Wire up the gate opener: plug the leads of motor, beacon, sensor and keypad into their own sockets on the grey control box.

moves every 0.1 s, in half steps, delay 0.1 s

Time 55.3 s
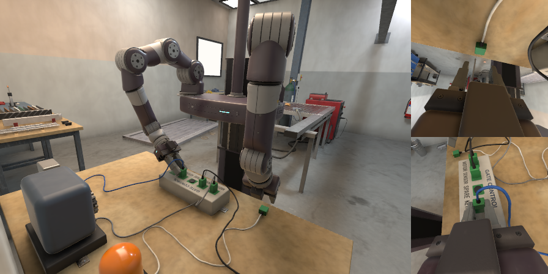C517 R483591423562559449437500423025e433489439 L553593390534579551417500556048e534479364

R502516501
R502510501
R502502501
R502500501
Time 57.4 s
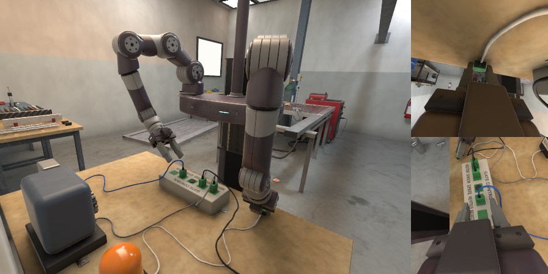C517 R476578428560562450436500423048e428473448 L553605389534578552417500555030e534491362

R498466506 L502500501500500500490
R502482501 L502500501500500500490
L502498501
L502488501
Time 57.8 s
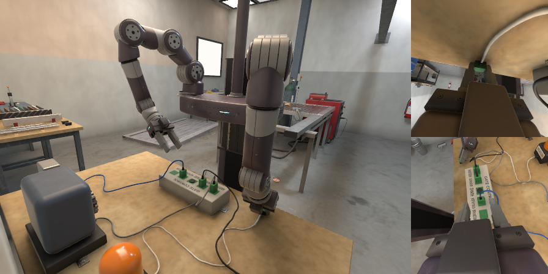C517 R474569429561562450436500423048e429465452 L553605389534579551417500555025e534491362

L502474501
L500468503
L500470503
L500482500
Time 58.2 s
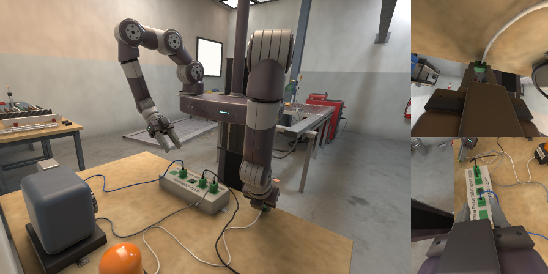C517 R474569429561562450437500423048e429465452 L554600389534579551417501555025e535486362

hold
hold
hold
hold
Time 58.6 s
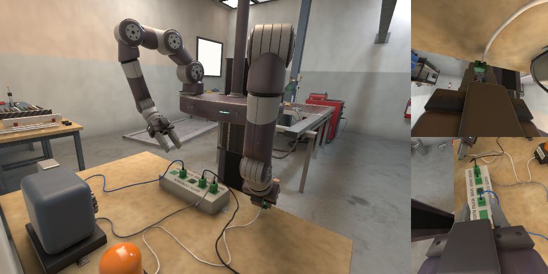C517 R474569429561562450437500423048e429465452 L553598389534579551417501555025e535484363

Re498500499 Le501502508
L500498503
hold
hold
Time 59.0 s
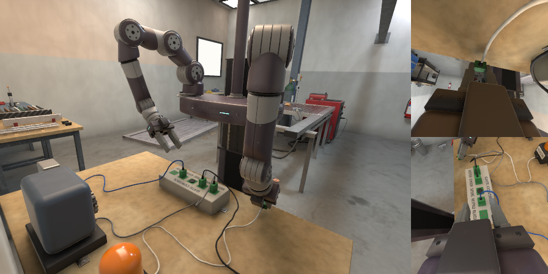C517 R474569429561562450437500423048e429465452 L553598389534579551417501555025e535484364

R498498503501502498500 L502496501499500502500
R493498505501506498500 L500492500495498503500
R486496512503512500500 L496480499488492506500
R476494517504518498500 L492470494481488508500
